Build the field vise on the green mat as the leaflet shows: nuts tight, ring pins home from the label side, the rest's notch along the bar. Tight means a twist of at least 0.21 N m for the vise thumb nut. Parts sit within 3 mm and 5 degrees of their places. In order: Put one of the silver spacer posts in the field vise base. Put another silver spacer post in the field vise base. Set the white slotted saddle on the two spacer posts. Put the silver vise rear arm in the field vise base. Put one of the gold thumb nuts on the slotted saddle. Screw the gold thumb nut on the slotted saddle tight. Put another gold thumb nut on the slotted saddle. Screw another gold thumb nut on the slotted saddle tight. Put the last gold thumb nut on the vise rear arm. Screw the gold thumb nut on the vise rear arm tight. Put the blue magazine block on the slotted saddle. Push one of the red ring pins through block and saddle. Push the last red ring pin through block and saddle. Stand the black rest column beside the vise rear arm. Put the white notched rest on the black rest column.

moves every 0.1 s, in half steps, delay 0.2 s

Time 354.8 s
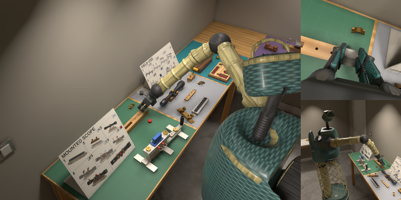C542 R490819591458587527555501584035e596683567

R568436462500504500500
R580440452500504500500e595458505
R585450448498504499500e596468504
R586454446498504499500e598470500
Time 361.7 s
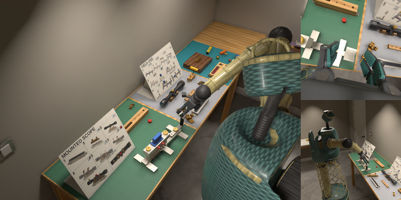C542 R557787550465590527559499580091e675671561

R504454471489478483500
R500468479491486488500
R501480485493490492500
R502486492497494494500
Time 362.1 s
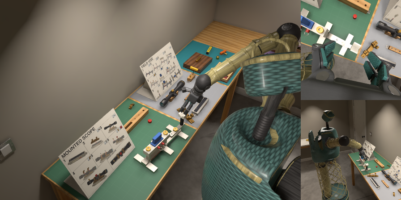C542 R558776543472595515546500589090e677663557

R502492496497496496500
R499496497
hold
hold
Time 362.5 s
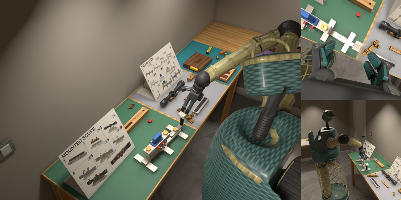C542 R559774543475596512543500590090e676660556

hold
hold
hold
hold
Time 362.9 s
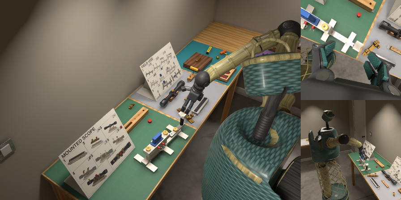C542 R559774542475596512543501590090e676660556

hold
hold
hold
hold
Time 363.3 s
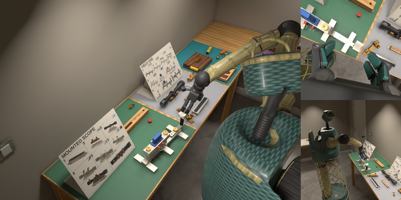C542 R558774542475596512543501590090e676660556

done
